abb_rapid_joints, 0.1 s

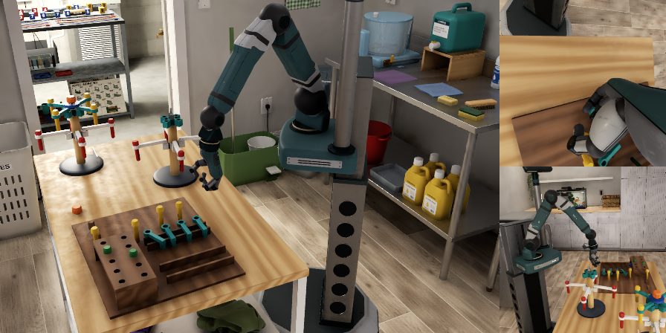R joints -48 24 120 27 -116, 390 310 132, 66 -8 -74, -70 30 -65, 14, tips 17 26 106, 17 68 108, 6 43 74. Torso joints 668. Base. Camera -40 1785 978, 15 -88 -46, -98 -17 0
MoveAbsJ [-47.9,23.8,119.8,26.8,-115.6], vmax, fine, tool0;
g_MoveTo 14.3;
Set_thumb [16.8,26.1,106.0];
Set_index [17.1,67.6,108.0];
Set_middle [6.4,43.2,74.1];
Set_torso [668.0];
Set_base [0.0,0.0,0.0];

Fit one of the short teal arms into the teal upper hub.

MoveAbsJ [-51.9,28.2,117.1,28.6,-130.8], vmax, fine, tool0;
g_MoveTo 14.4;
Set_thumb [16.6,25.6,106.2];
Set_index [16.5,67.8,107.2];
Set_middle [6.4,43.3,73.6];
